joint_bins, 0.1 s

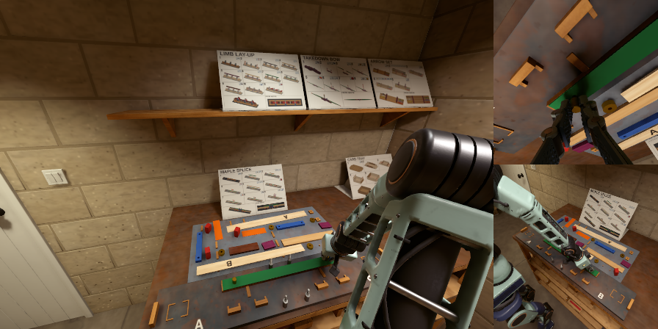R joints 62 25 19 128 -3 1 -14, 404 -329 66, 41 -23 -88, 50 87 0, 14. Torso joints 418. Base. Camera 10 114 691, 90 -21 -39, -23 -97 0

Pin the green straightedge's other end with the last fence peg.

127 130 127 128 128 126 128 12 128 128 128 128
